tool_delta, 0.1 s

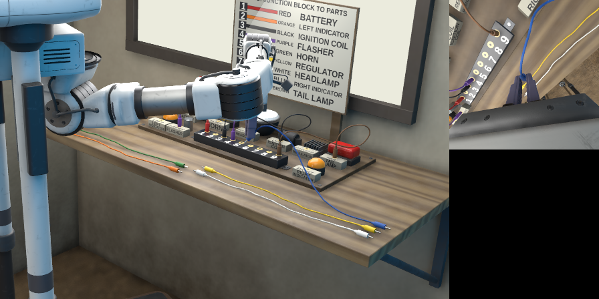R 98 606 1712, -1 100 0, 20 0 -98, 10. Base. Camera 727, 2 36 93, 100 -5 0

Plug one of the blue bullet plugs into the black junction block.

R510492498501514486490 B500500500
